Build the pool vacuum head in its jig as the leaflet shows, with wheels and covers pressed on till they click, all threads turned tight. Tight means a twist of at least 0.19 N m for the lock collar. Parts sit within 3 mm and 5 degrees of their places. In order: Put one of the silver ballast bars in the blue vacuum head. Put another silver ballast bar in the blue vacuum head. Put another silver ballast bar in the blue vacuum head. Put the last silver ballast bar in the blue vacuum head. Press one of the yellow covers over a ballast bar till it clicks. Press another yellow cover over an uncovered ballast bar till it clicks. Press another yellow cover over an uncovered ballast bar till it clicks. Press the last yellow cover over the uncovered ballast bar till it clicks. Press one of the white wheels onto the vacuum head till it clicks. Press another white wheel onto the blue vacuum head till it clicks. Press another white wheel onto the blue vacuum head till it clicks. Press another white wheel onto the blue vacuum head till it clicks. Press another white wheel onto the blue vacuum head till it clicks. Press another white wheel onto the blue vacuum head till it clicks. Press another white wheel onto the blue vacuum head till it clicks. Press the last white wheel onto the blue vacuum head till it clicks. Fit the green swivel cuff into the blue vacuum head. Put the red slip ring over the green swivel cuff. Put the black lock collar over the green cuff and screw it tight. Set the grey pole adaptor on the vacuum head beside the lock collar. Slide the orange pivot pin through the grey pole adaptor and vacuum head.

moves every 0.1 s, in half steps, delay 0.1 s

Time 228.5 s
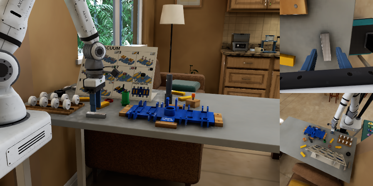C514 R456580490500600500482500402044e424438461

R500514500500500500489
R500522500
R500524500
R500522500
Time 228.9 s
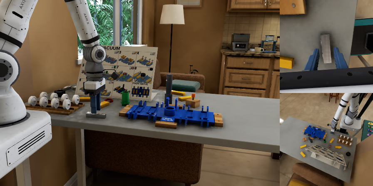C514 R456583490500600500482500402033e426440462

R500516500
hold
R500502500
R500500500500500500477
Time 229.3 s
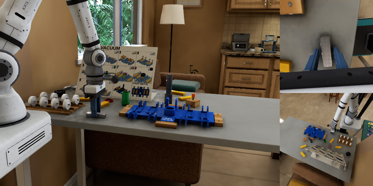C514 R456586490500600500482500402033e428442465

hold
hold
hold
hold
hold
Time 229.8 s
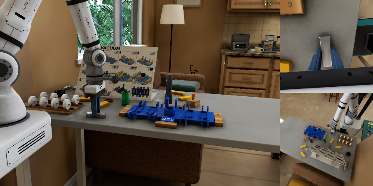C514 R456586490500600500482500402021e428442465

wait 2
R500488500500498500500
R504474500500494500500
R516464505500484500500
R527460509500472500500
R535466511500464500500
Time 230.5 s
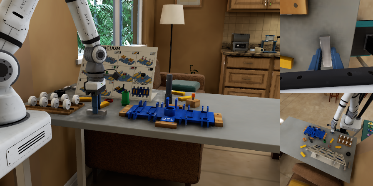C514 R458581491500600500491500400021e425439461

R533476510500462500500
R535482511500464500500
R537484512500464500500
R537486512500464500500
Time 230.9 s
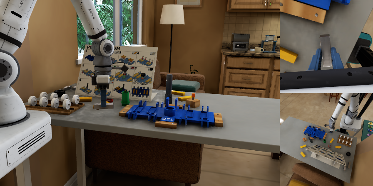C514 R466576493499600500518500402021e426439460

R537490512500464500500
R539492513501464498500
R539490513501464498500
R539490513498462499500
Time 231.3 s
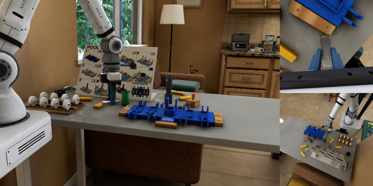C514 R474574496500600500544500410021e430441461

R539492513498462499500
R539494513500464500500
R537494512500464500500
R539494513501464498500
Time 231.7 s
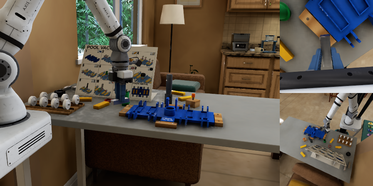C514 R481573499500600500564500423021e433443463

R539496513501464498500
R540496512500464500500
R540498512500464500500
R539500513500464500500
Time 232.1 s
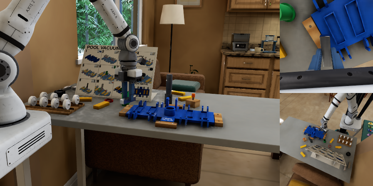C514 R489572501500600500582500443021e437445464

R537504512500464500500
R535514511500464500500
R532524509500468500500
R521526508501480498500
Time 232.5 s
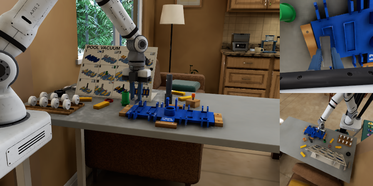C514 R498574504499600500596500470021e444451468

R508522502
R500512500
hold
hold
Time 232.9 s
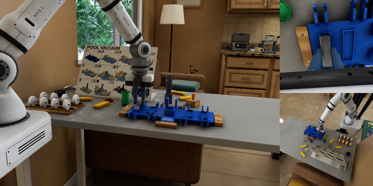C514 R500579505500600500597500476021e446453469

hold
R498500499
R498504499
R499506497
R501508498
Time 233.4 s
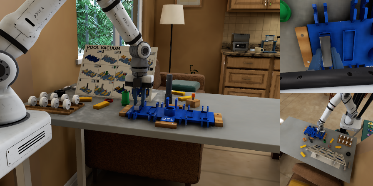C514 R500579505500600500597500476021e446453469

R500508500
R500508500
R500506500
hold
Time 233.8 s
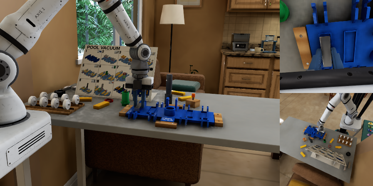C514 R500581505500600500597500476021e447454469

hold
R500500500500500500510
hold
hold
hold
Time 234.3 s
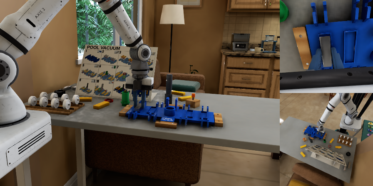C514 R500582505500600500597500476026e447454470

hold
hold
R495480501
R486460508500500500512
R455452525
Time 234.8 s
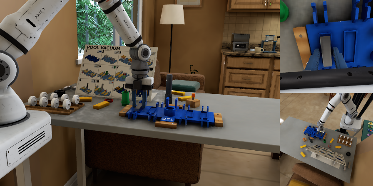C514 R499579505500600500597500476031e445452469

R427460541
R408468553
R406474556
R407476559
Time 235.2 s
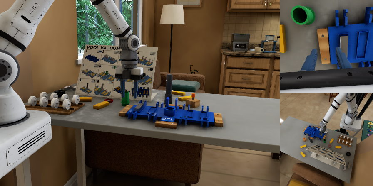C514 R486572513500600500597500476043e436447470

R408478562
R410476563
R411478564
R412476567
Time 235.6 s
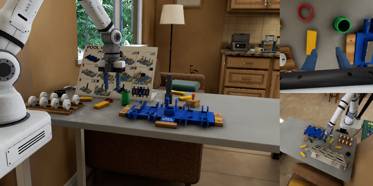C514 R467567525501600500597499476043e424443473

R413476569
R414476570
R418478572501502503500
R420478573
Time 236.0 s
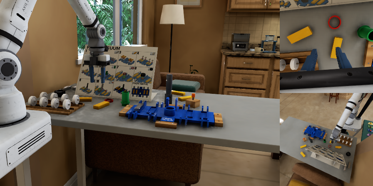C514 R446561542501600500597499476043e413443478

R420478576
R422476577
R424476578
R426476579
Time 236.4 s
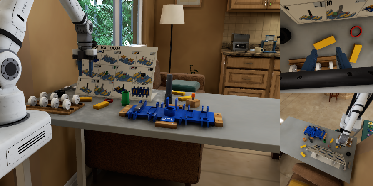C514 R429556558500600500597500475043e406445485

R426476582
R428478583
R430478587
R432478588
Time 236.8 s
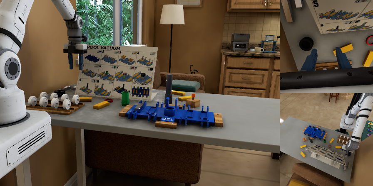C514 R415552573500600499597500475043e402449492

R433484586500502500500
R442516579
R451552571
R461580558502500501500
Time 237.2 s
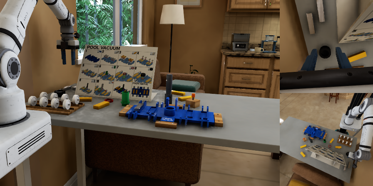C514 R400552593500600499596499474043e395463508

R467594548
R474598540
R479596536
R487572522
